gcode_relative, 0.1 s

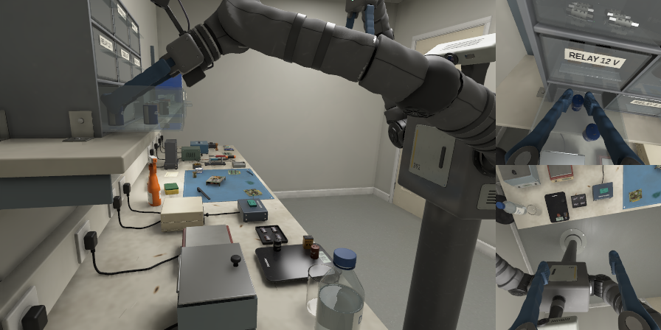R 327 -94 628, 0 0 -100, 18 -98 0, 124. L 888 327 473, 83 14 -55, 17 -99 0, 23. Camera 677 821 485, -3 -97 -24, -100 2 2

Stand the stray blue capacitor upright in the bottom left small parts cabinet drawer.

T2 G91 G1 X0.0 Y0.0 Z0.0 A0.0 B0.0 C0.0 S38.2
